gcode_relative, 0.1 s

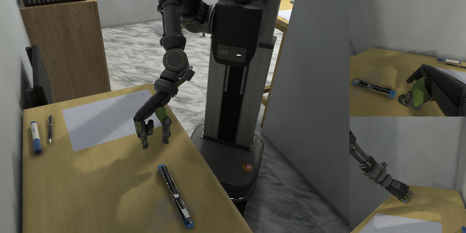R 608 -73 61, 43 44 -79, 66 -75 -5, 24, tips 16 23 113, 18 76 113, 7 50 71, -12 46 64, -26 44 58. Camera 1083 180 564, -72 -30 -62, -39 92 0

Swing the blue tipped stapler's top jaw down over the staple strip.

G91 G1 X4.6 Y4.7 Z-3.3 A0.0 B0.0 C0.0 S23.9
